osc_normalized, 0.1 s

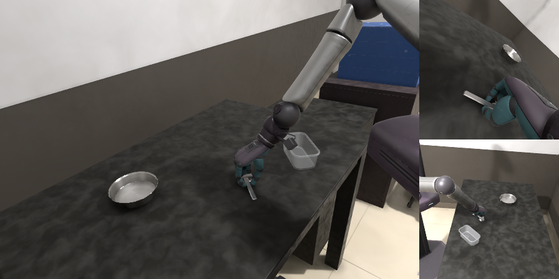R 286 417 15, -3 4 -100, -11 99 4, 4, tips 16 33 123, 16 60 124, 7 45 62, -10 43 56, -22 42 51. Camera -364 513 537, 88 1 -48, -4 -99 -9

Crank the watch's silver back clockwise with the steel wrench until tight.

[0.000, 0.000, 0.000, 0.000, 0.000, 0.000, 0.53, 0.000, -0.031, 0.003, -0.001, 0.029, 0.003, -0.003, 0.000, 0.022, 0.000, -0.004, 0.010, -0.001, -0.003, 0.009]
